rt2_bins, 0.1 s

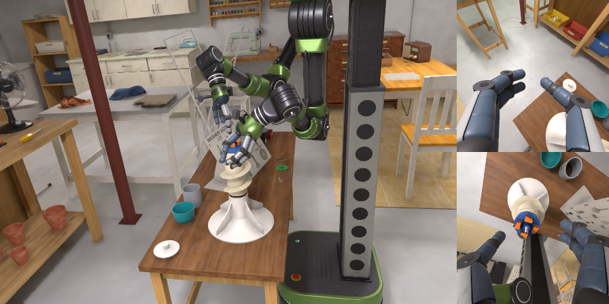R 388 267 427, -2 -5 -100, 50 -87 3, 89, tips 0 -54 146, 12 52 146, -12 53 147. L 316 551 422, 52 57 -64, 71 -70 -4, 24, tips 0 21 146, 12 -20 146, -12 -19 146. Base. Camera 90 1436 852, 22 -89 -41, -98 -20 -10

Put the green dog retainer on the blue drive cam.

0 128 128 128 128 128 128 118 128 130 126 128 125 125 128 125 125 128 128 128 128 128 128 207 128 128 128 128 128 128 128 128 128 128 128 128
